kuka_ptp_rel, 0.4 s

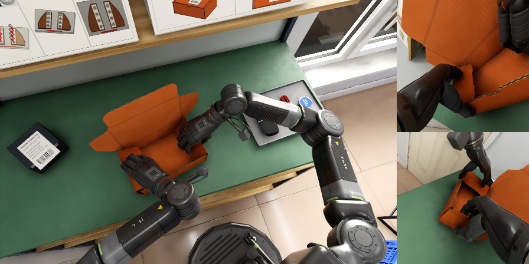R joints 83 43 -61 95 103 -71 -35, 519 -110 890, 2 12 -99, 15 98 12, 36, tips 15 24 124, 21 74 125, 4 76 125, -12 76 122, -27 74 109. L joints 104 24 -92 116 38 -105 83, 533 80 915, 30 29 -91, -95 -2 -31, 96, tips 16 10 123, 21 -103 125, 4 -103 125, -12 -104 122, -28 -103 103. Torso joints 177. Base. Camera 308 65 1652, 29 -26 -92, -61 -79 3

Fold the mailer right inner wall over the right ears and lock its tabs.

R: PTP_REL {A1 6.93, A2 -4.35, A3 -6.43, A4 -2.48, A5 -4.78, A6 -8.21, A7 5.20}
R: GRIP(28.7)
R: SET_thumb({thumb_x 0.1, thumb_y 2.4, thumb_z 0.0})
R: SET_index({index_x 0.1, index_y -3.1, index_z 0.1})
R: SET_middle({middle_x 0.1, middle_y -3.7, middle_z 0.0})
R: SET_ring({ring_x 0.0, ring_y -1.1, ring_z 0.0})
R: SET_little({little_x -0.1, little_y -2.4, little_z 0.0})
L: GRIP(83.4)
L: SET_middle({middle_x -0.1, middle_y -1.1, middle_z 0.0})
